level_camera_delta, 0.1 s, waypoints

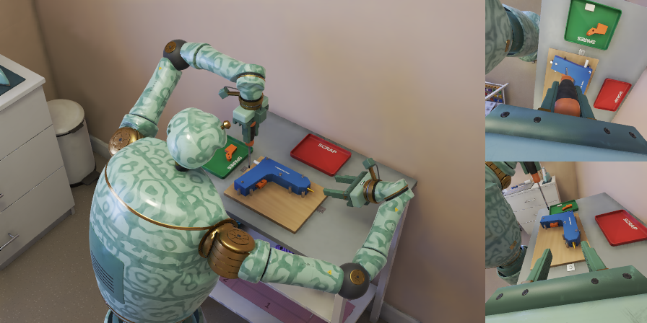R 263 1395 1314, -74 41 54, 59 1 80, 56. L 19 1290 1420, 0 100 0, 60 0 80, 29. Base. Camera 1514, 0 70 71, 100 0 0

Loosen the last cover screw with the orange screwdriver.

R500501501499501499500 L478502476500606500471 B501500499
